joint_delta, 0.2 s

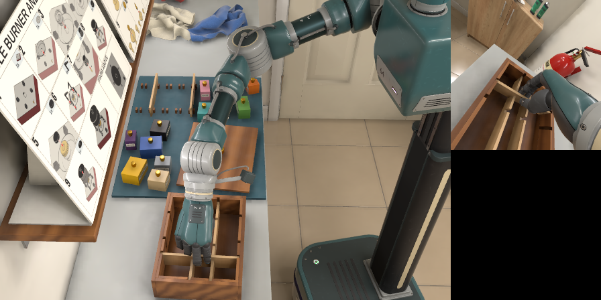R joints 73 2 -94 62 88 -38 -18, 573 225 64, 3 6 -100, 28 96 7, 0, tips 15 39 124, 25 54 126, 6 54 125, -10 40 59, -19 36 58. Torso joints 743. Base. Camera 648 893 1043, -13 -70 -70, -98 19 0

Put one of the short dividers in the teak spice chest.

R494498500495498504496499t503525488i497489496m499488494r500500499l501500500 B500500500
